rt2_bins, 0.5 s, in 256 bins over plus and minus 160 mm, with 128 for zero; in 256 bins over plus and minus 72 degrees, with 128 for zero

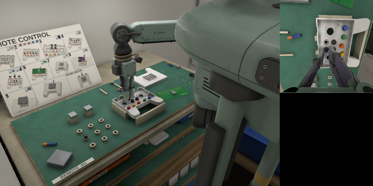R 593 76 68, -7 -1 -100, -99 -15 7, 14. Base. Camera -83 432 551, 72 -44 -53, -53 -85 -1

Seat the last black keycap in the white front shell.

0 100 194 137 128 125 159 212 128 128 128
